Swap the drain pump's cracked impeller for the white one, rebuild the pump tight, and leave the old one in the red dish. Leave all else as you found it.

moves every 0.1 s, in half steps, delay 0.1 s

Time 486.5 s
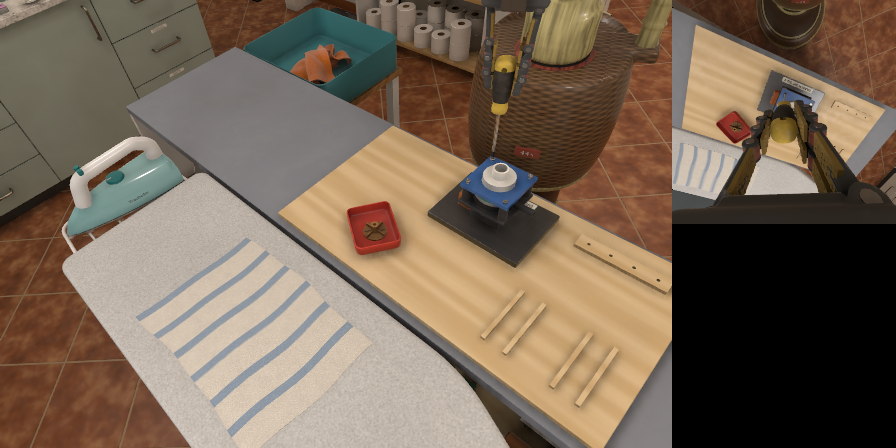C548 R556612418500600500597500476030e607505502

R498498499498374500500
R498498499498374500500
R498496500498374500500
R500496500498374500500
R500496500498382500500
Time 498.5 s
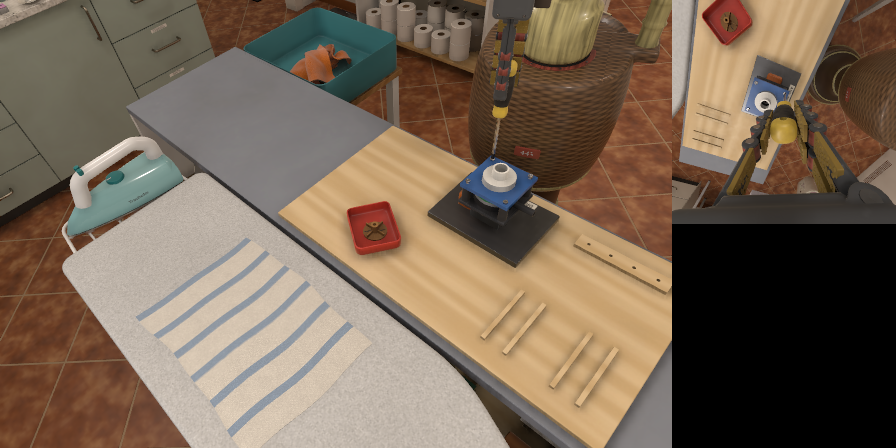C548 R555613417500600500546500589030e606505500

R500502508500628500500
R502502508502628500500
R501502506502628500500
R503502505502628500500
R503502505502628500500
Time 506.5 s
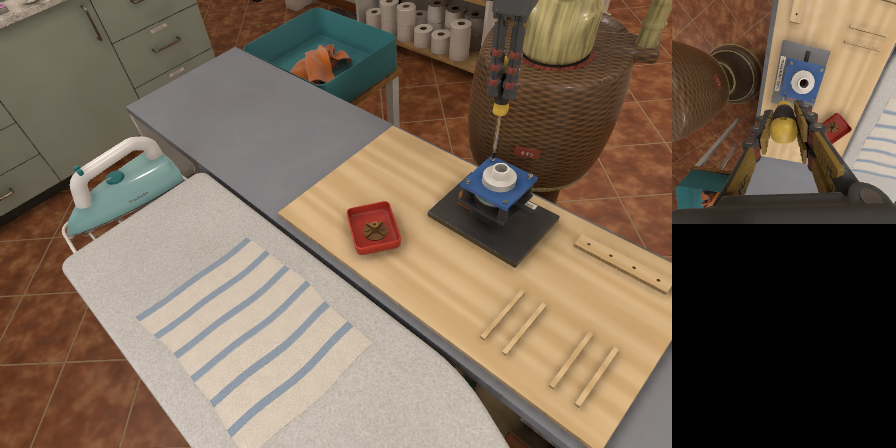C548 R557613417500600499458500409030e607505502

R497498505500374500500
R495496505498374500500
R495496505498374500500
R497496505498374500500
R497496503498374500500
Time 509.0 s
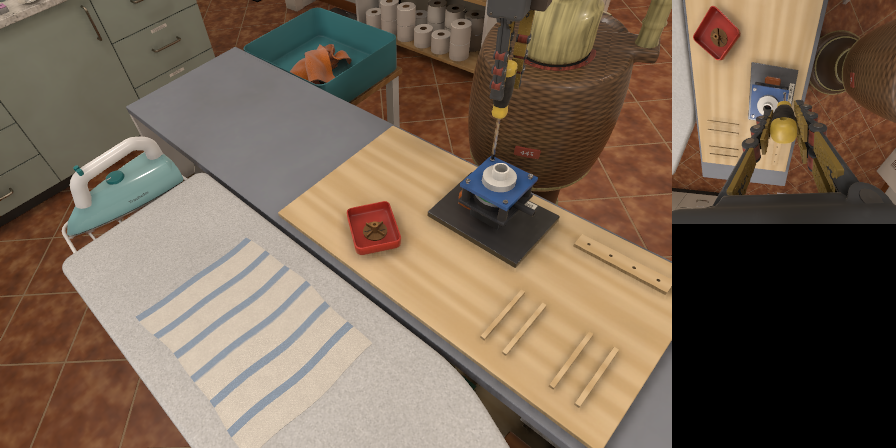C548 R555614417500600500555500583030e606505501

R501502506502630500500
R504502507500632500500
R503502505500632500500
R503502505500632500500
R503502503502632500500
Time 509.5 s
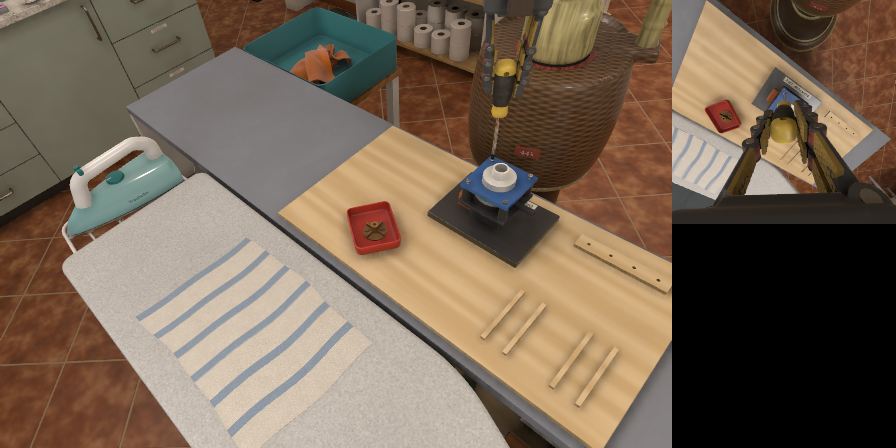C548 R556614418500600499597500477030e606505501

R503502503502632500500
R503502503502632500500
R503502503500632500500
R503502503500632500500
R500502502502632500500
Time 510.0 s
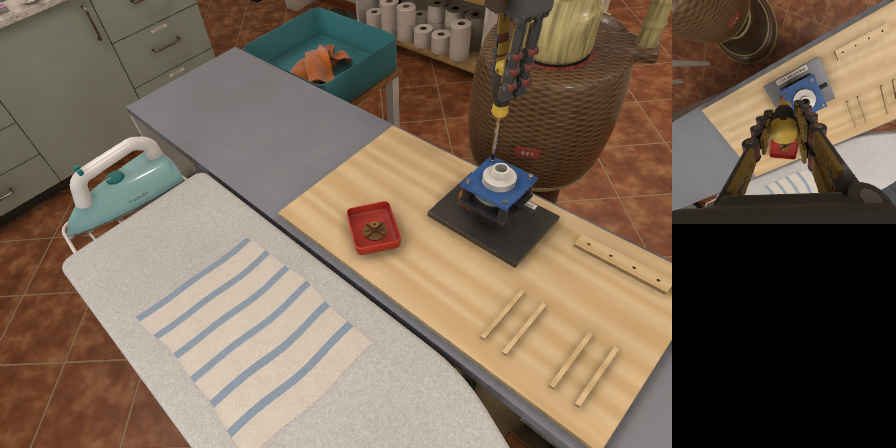C548 R557614418500600500522500403030e606505502

R500502500501630498500
R500502500501616498500
R500502502502600500500
R500502502500590500500
R500502502500584500500
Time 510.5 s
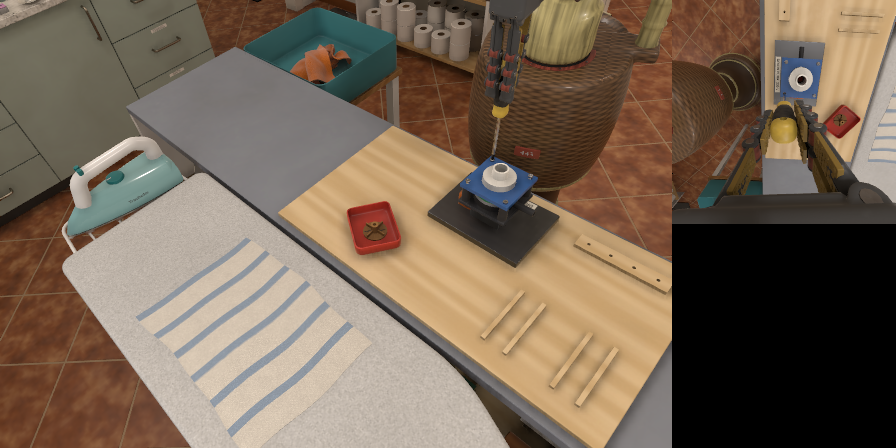C548 R557614417500600500430500428030e606505501

R499502502500568500500
R499502502502548500500
R499496502500500500500
hold
R501496504498492500500
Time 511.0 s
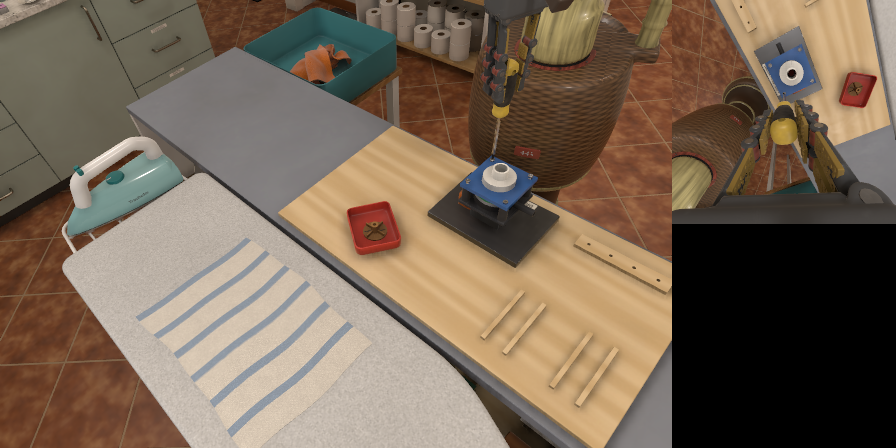C548 R557614417500600500408500461032e606505501

hold
hold
hold
R498492500501500498500
R498488499501492498500
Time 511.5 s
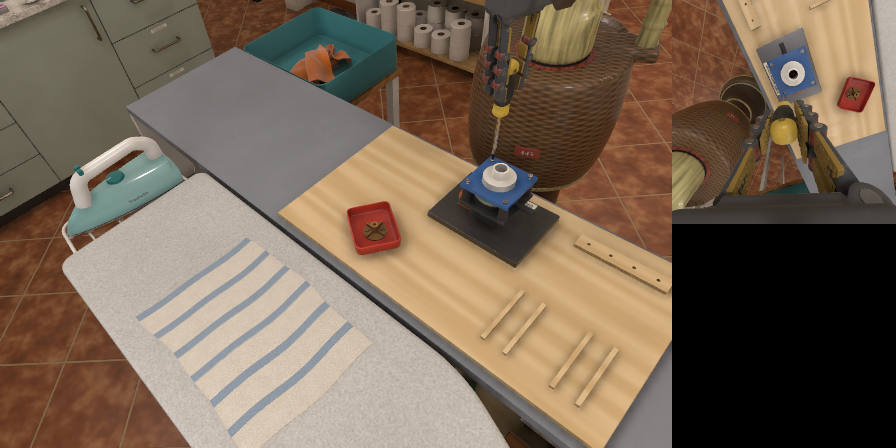C548 R557614417499600499409499458031e606505501

R498486500500452498500
R501486504498408500500
R503484505498382500500
R505486503500376500500
R504486499500376500500
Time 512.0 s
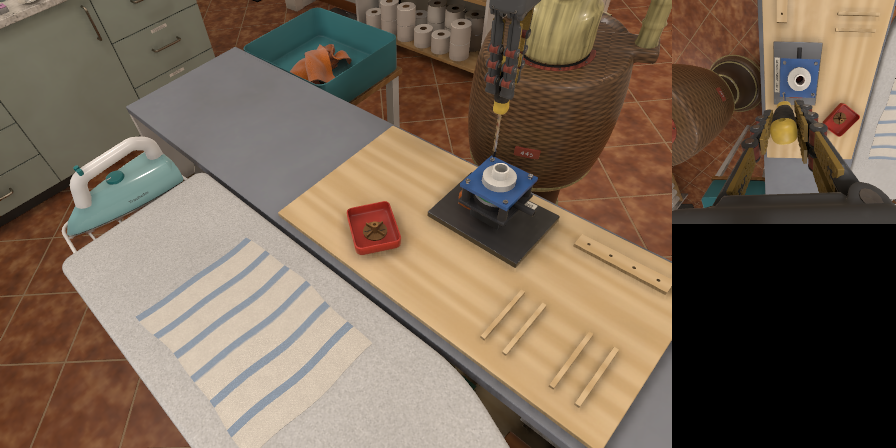C548 R557611417500600500442500418031e607505502

R505488497500376500500
R509490494498376500500
R512494491498376499500
R514494488498376499500
R513496487500376500500
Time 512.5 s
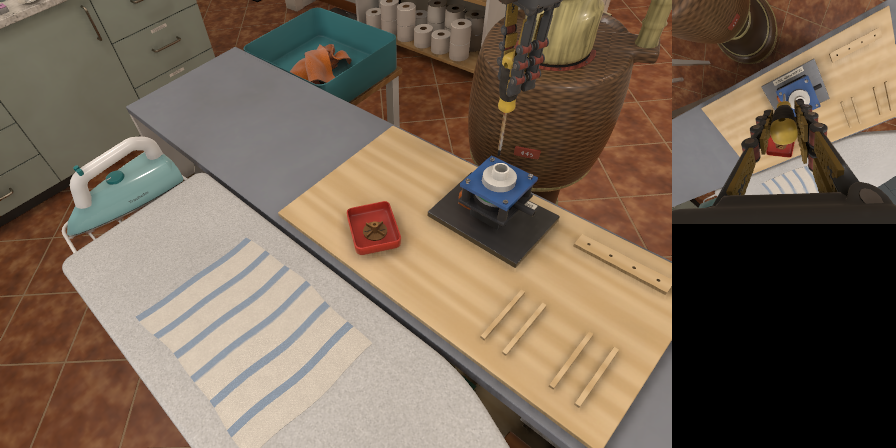C548 R559609415500600500534500406031e607505501

R513496485498374500500
R515496484498374500500
R517494484498376499500
R517494484498376500500
R516496482498376499500
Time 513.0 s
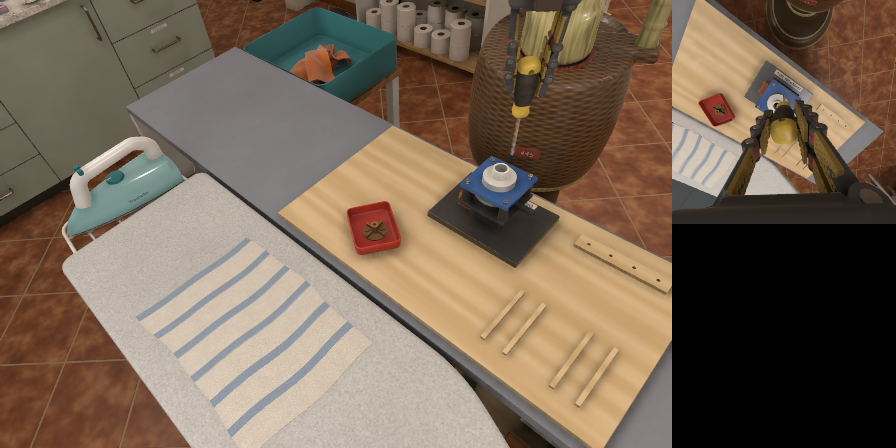C548 R562609411500600500599500486031e607505499

R516496482498376500500
R516496482498376500500
R515494484498376500500
R513494487498376499500
R512496489498376499500
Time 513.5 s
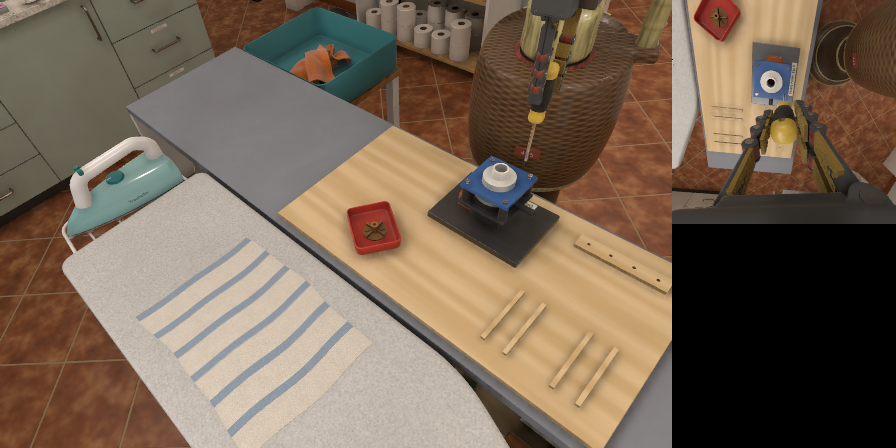C548 R567609406500600500559500581031e606505497

R512496491498376500500
R511498493498376500500
R507496496500374500500
R504496501500382498500
R500496502500424498500
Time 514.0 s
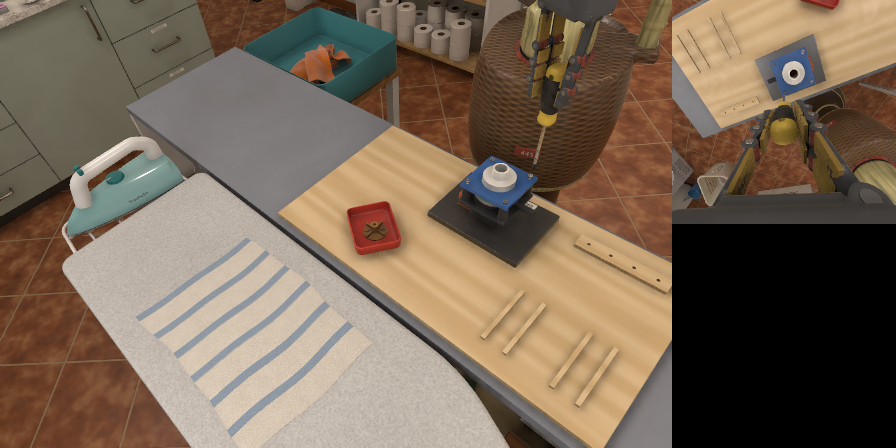C548 R570609402500600500447500585031e606505495

R499496504498468499500
hold
hold
hold
R499506502502500501500
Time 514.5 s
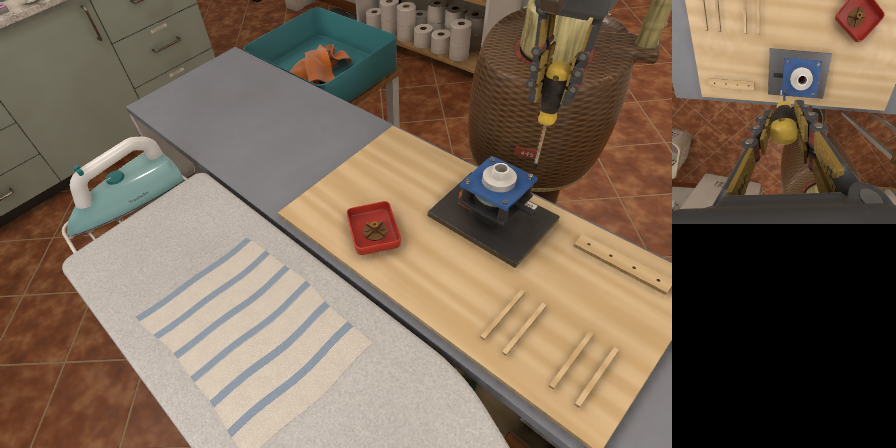C548 R570608402501600500422501562031e606505495

R497514505
R499516504
R499512504
R499510504
R499510504500508500500
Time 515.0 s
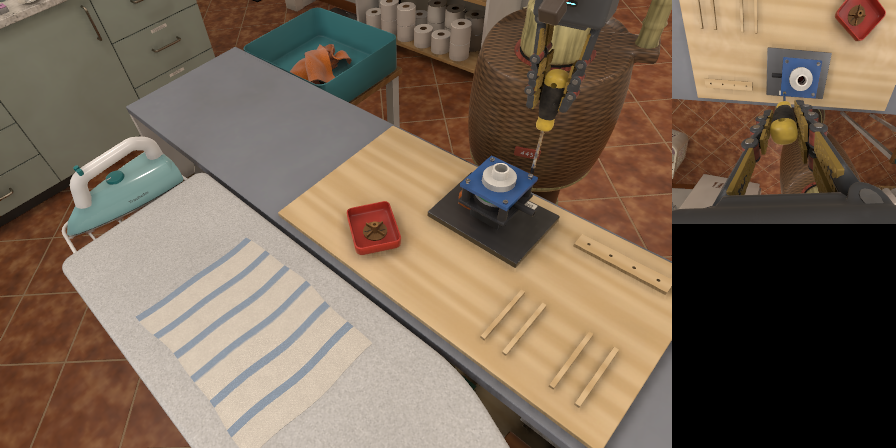C548 R570612402500600501422499562031e606506494

R499506502500548500500
R497504503500594500500
R495504505502620500500
R495502505500626500500
R497502505500628502500
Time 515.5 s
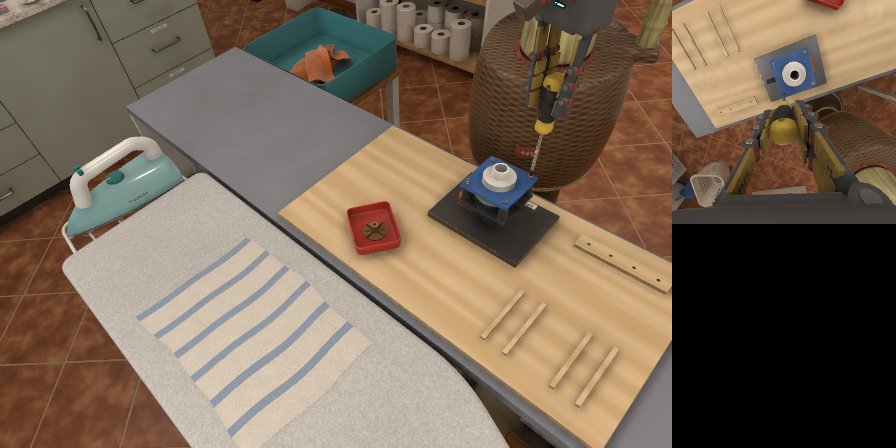C548 R570613402500600500453500588031e606506493

R498502507500628502500
R498502507500626502500
R498502507500618500500
R497502505500580500500
hold
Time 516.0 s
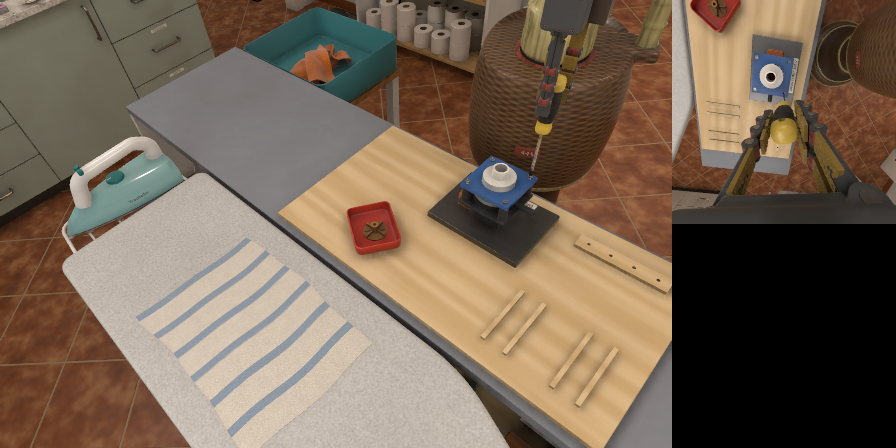C548 R570613403500600500556500583031e606506494

hold
hold
R499502506500550502500
R499502506500598502500
R500502508500626502500
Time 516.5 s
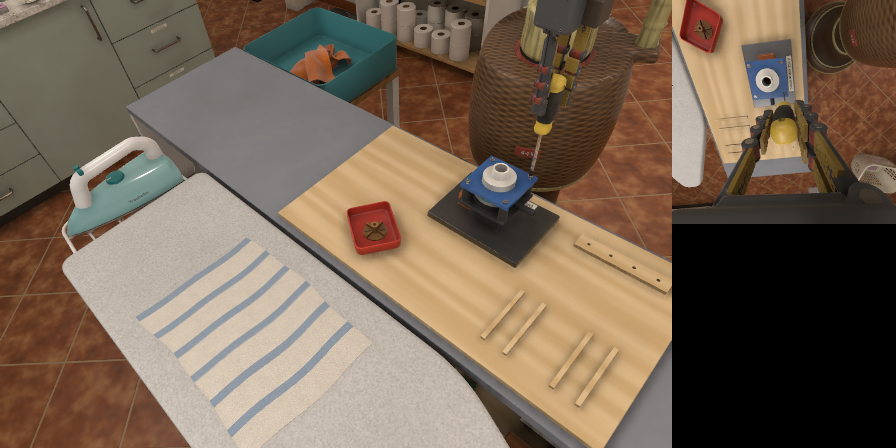C548 R569613403500600500576500565031e606506494

R500502508502628501500
R501502506502628501500
R501502506502628501500
R501502506502628501500
R501502506502628501500
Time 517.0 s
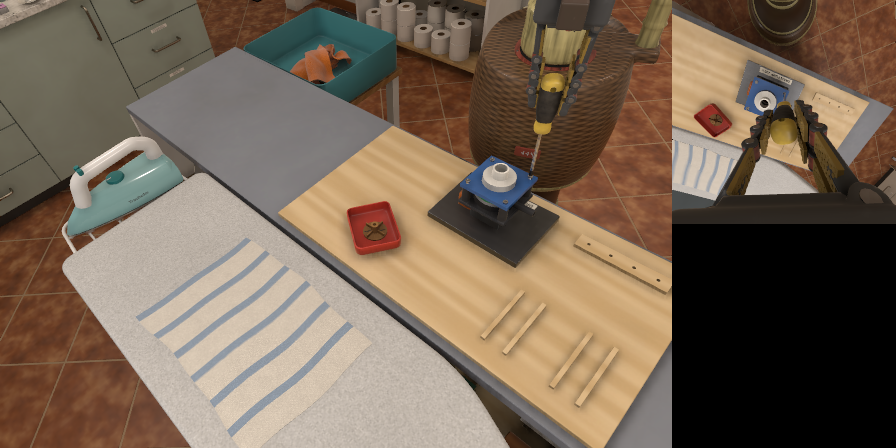C548 R570613404500600500590500456031e606506495

R501502506502628501500
R503502503502628501500
R503502503502628501500
R501502504502628500500
R500502502502628500500
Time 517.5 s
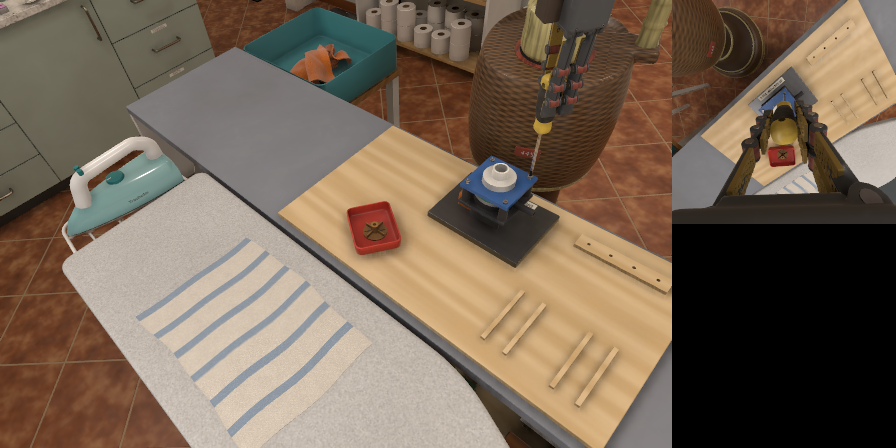C548 R571613403499600500501500400031e606506495

R500502502502628500500
R500502502502628500500
R500502502502628500500
R499502502502628500500
R498502500502620500500
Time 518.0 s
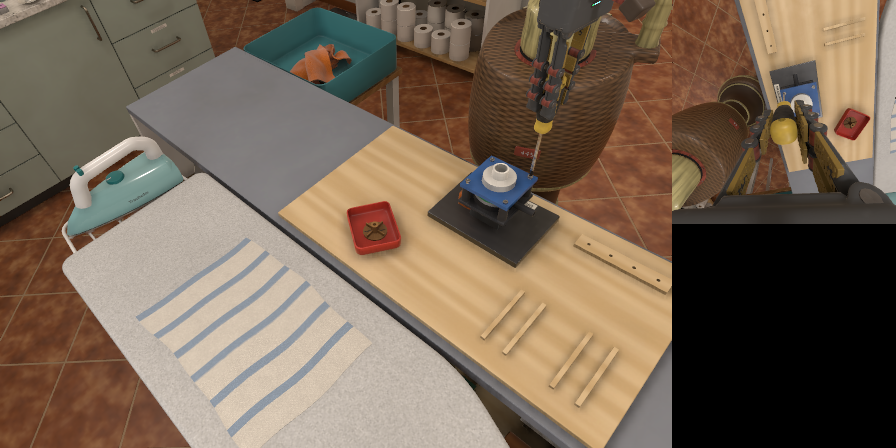C548 R571613403499600499411499454031e606506495

R499498502502580500500
R499492504502526500500
R501492506501458498500
R501492506501408498500
R501496506500382498500
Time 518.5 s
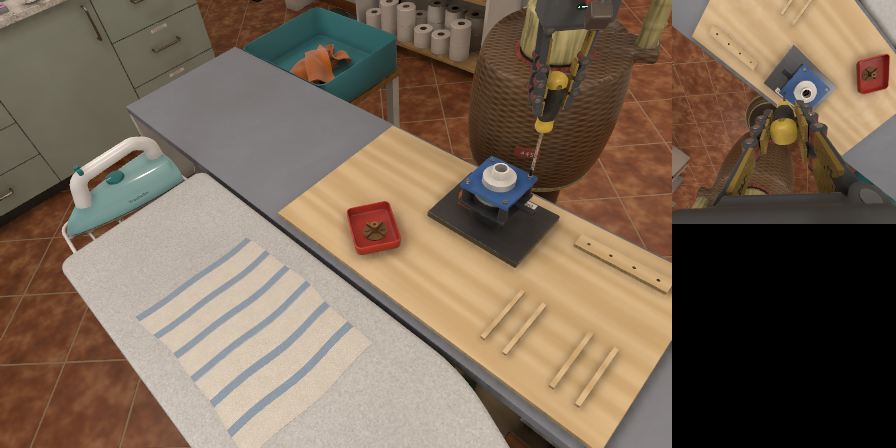C548 R571612403500600500400500497031e606506494

R501498506500376498500
R499498506500374498500
R499498506500374498500
R498498509500374498500
R498498509500374500500
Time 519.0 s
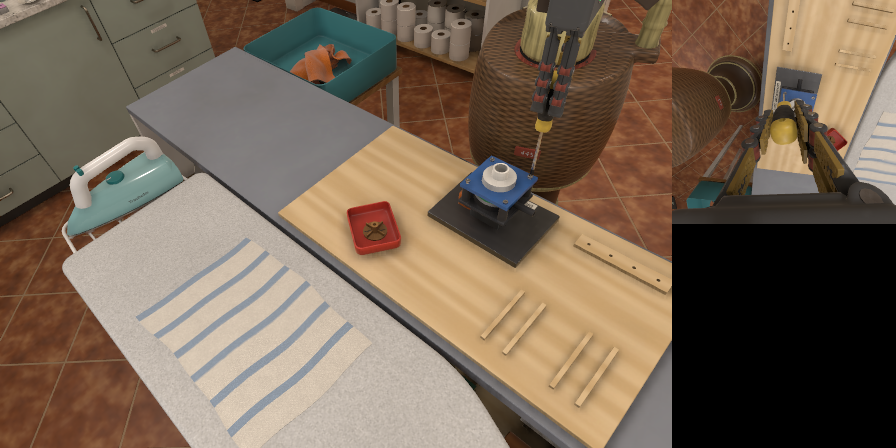C548 R571612403500600500454500411031e606506495

R496496507502374500500
R495496505502374500500
R495498503501374498500
R495498503500374498500
R497498503500374498500
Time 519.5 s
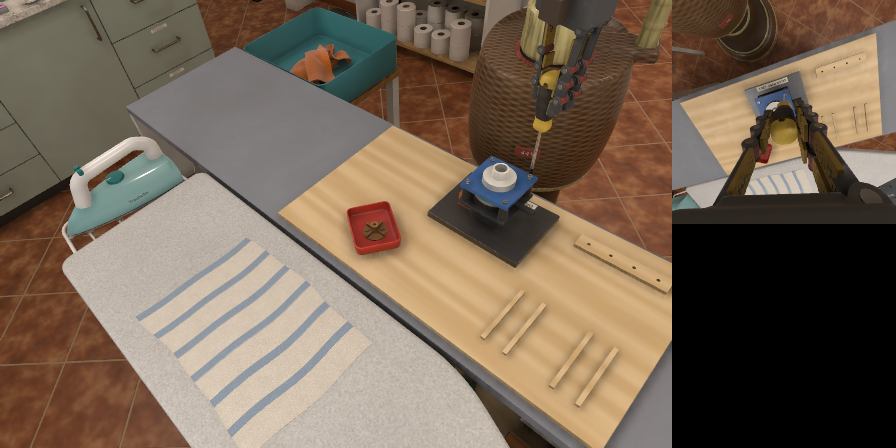C548 R571612404500600501548501412031e606506495

R497498503498374500500
R497498503500374500500
R496498501500374498500
R496498501500374498500
R496498499500374498500
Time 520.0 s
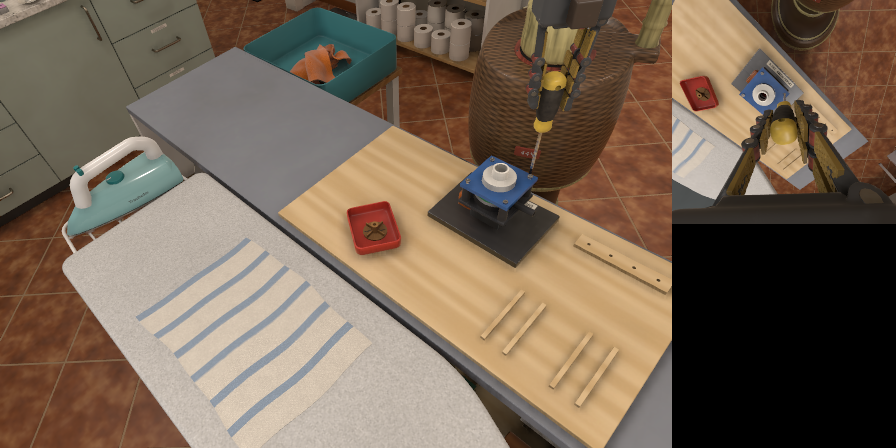C548 R570612404500600501599500513031e606506495

R498498500498374500500
R498498500498374500500
R500498500498374500500
R500498500500382498500
R500502500500422498500
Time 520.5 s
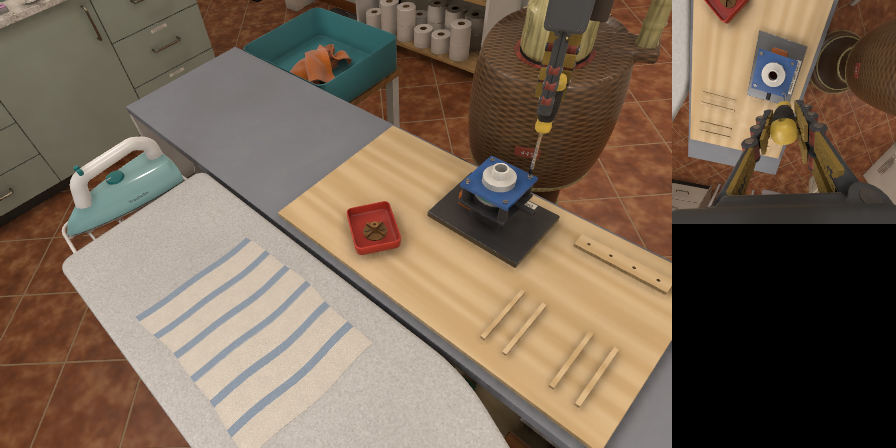C548 R570612403500600501534499594031e606506494

R499506502
hold
R499502504500500500500
hold
hold
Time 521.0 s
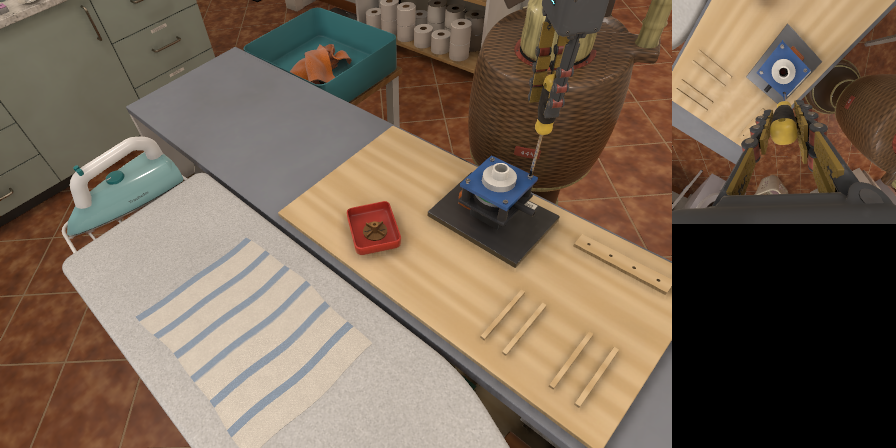C548 R570613403500600500501500600031e606506494

R499494504
R499486504
R501486504
hold
R500498502
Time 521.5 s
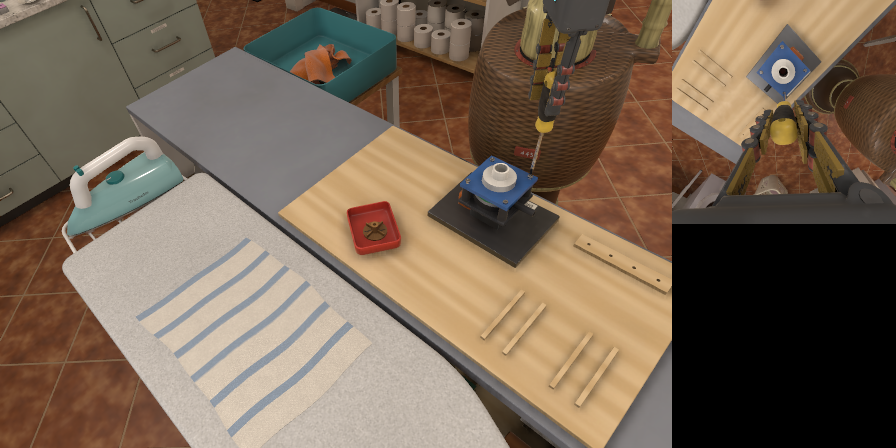C548 R570612403500600501501499600031e606506494

R500500502
R499506502
R499508504
R499506504
R499502504500500500500
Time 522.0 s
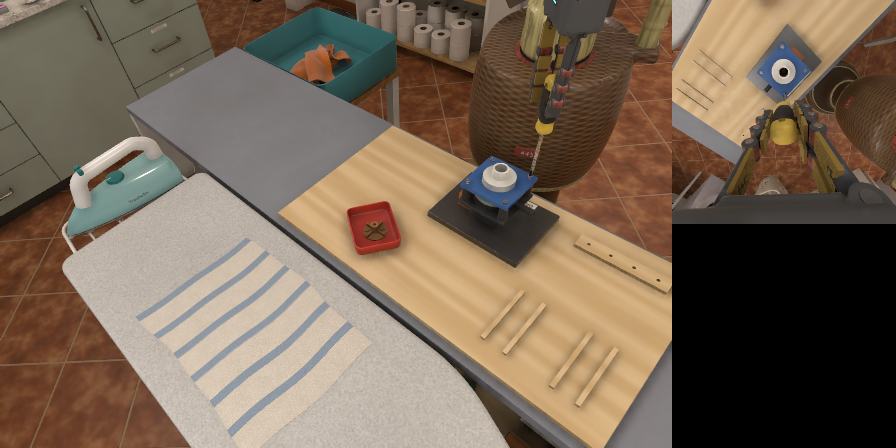C548 R570613403500600501501499600031e606506494

hold
hold
R499502504502548500500
R498502507500596500500
R496502507500624500500
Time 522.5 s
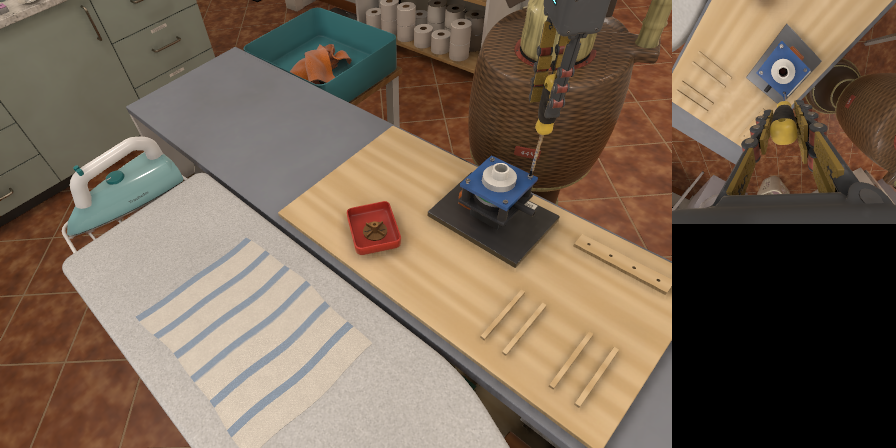C548 R570613403500600500510500599031e606506494

R496502507500626500500
R498502507502628501500
R498502507502628501500
R499502506502626501500
R498502507502626501500
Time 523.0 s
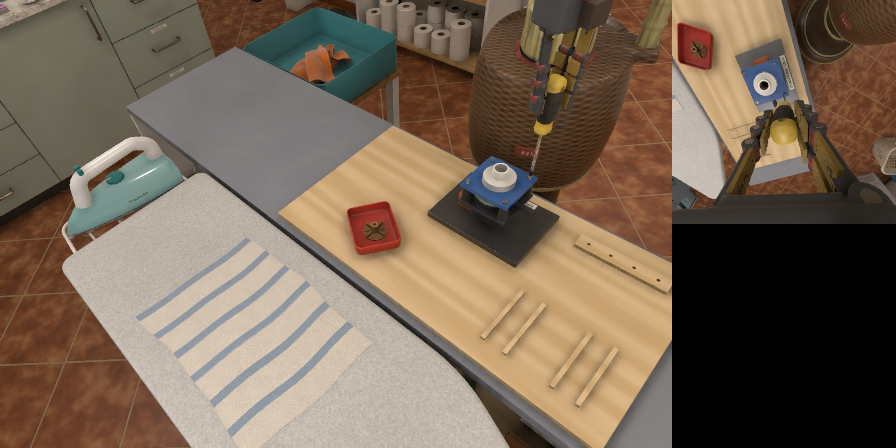C548 R570613403500600500592500538031e606506494

R499502506502628501500
R500502508502628501500
R500502508502626501500
R500502508502626501500
R501502506502628501500
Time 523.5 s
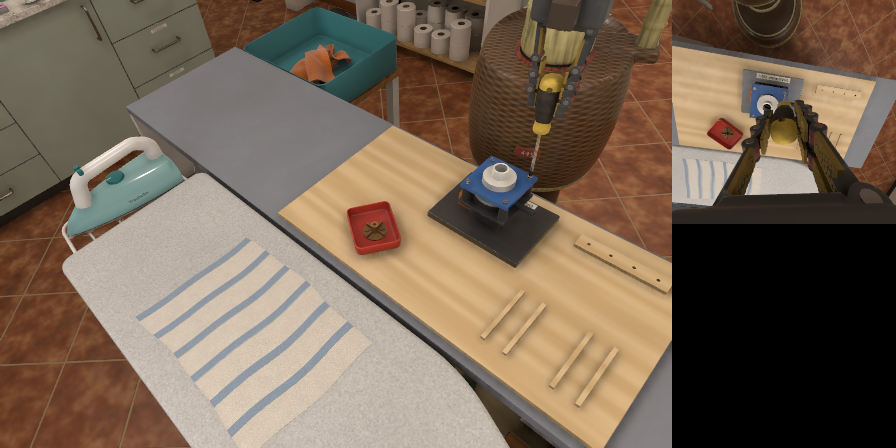C548 R570613404500600500577500436031e606506495

R501502506504628501500
R501502506504626501500
R501502506504626501500
R501502504504628501500
R501502504504628501500
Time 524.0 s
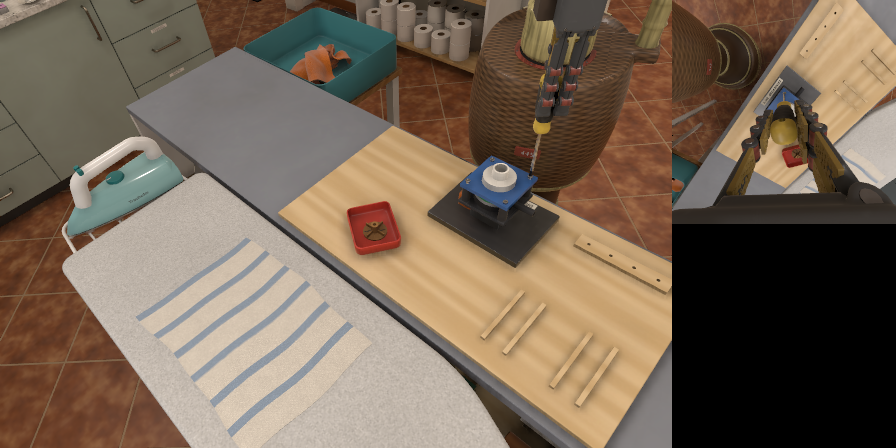C548 R570613404500600499480499402031e606506495

R501502504504628499500
R501502504502626500500
R500502502502626500500
R500502502502618500500
R499498502502580500500
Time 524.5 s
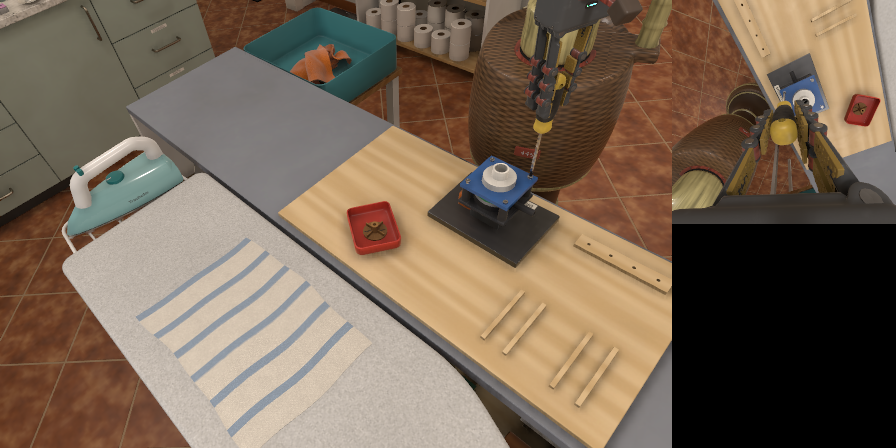C548 R571613403499600499404499473031e606506495

R499492504502526500500
R499492506502460500500
R501492506502408500500
R499496506500380498500
R499496506500374498500
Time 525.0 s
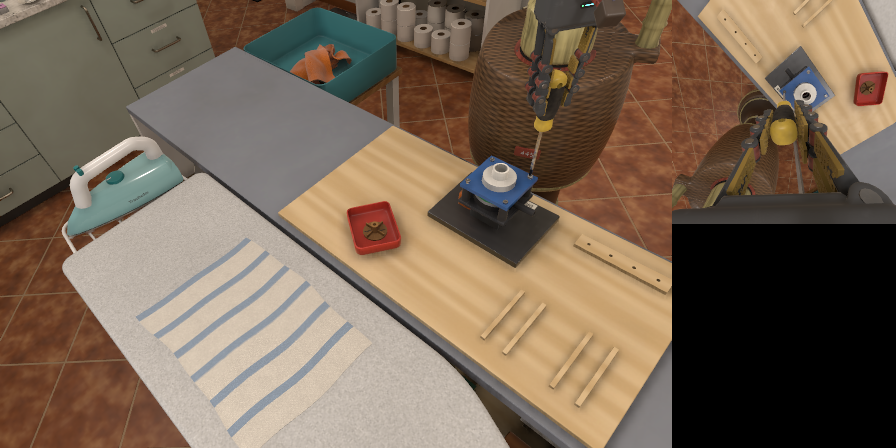C548 R571613403499600501401499487031e606506495

R498498507500374498500
R498498507500376498500
R497498505500376498500
R497498505500374498500
R497498503500374500500
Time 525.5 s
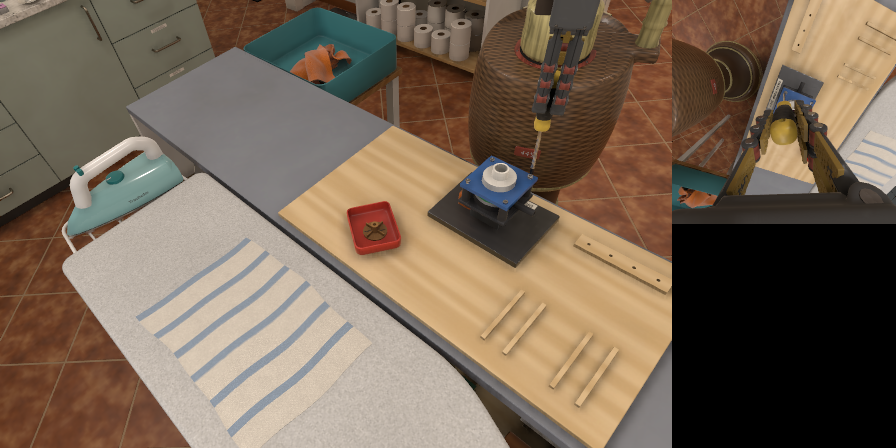C548 R571612404500600500475500403031e606506495

R497498503500374500500
R495498503500374500500
R495498503500374498500
R495498503500374498500
R497498503500374500500
